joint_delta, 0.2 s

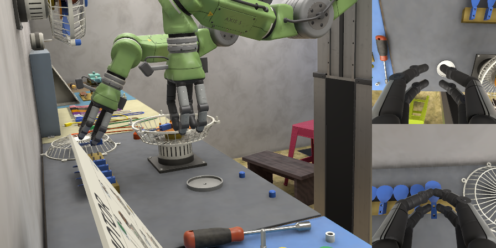R joints -15 13 27 49 152 72 -93, 675 -73 87, 50 0 -86, 0 -100 0, 0, tips 18 -6 144, 18 5 144, -18 10 146, -18 -12 146. L joints 7 -13 62 57 130 135 -147, 496 249 159, 0 0 -100, 1 -100 0, 21, tips 19 19 146, 18 -19 146, -18 -18 147, -18 19 146. Torso joints 841. Base. Camera 753 1069 355, -29 -93 -22, -95 31 -7

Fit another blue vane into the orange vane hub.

R475427585577429623510500t500517489i500475482m500469480r500532480 L500499501501500500500501t500500500i500500500m500500500r500500500 B500500500
